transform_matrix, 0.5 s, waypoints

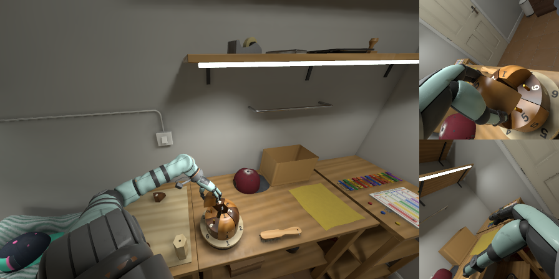R 319 -273 1076, 49 87 -2, 87 -49 6, 81, tips 13 -10 103, 18 89 104, 3 90 105. L 352 376 1001, 5 -10 -99, -48 87 -11, 50, tips 13 -8 105, 17 -70 105, 3 -71 105. Base. Head 46 28. Camera 62 67 1539, 60 64 -48, 72 -69 -1
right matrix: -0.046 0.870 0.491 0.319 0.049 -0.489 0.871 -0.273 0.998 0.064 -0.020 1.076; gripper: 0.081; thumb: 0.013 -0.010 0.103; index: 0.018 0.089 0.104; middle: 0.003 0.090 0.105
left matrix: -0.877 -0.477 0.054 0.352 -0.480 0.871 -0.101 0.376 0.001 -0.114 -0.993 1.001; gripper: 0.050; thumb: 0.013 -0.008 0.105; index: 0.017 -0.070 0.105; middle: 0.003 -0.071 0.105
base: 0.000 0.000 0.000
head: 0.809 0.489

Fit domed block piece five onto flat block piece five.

right matrix: -0.045 0.870 0.491 0.319 0.049 -0.489 0.871 -0.273 0.998 0.063 -0.020 1.076
left matrix: -0.873 -0.484 0.060 0.353 -0.488 0.868 -0.094 0.372 -0.007 -0.112 -0.994 0.962; gripper: 0.035; thumb: 0.014 -0.031 0.101; index: 0.017 -0.056 0.103; middle: 0.004 -0.063 0.104
head: 0.808 0.488
